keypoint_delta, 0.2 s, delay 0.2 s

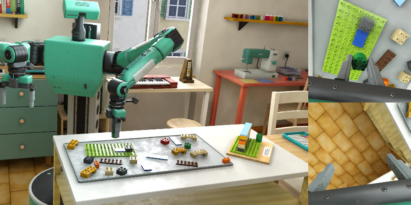R -528 514 1492, 0 100 0, 100 -1 -9, 110. L -114 629 1530, 1 100 0, 41 -1 -91, 30. Base. Camera 1514, 3 29 96, 100 -9 0

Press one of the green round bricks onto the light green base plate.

R500500500 L407520535485499526514499473 B500500500
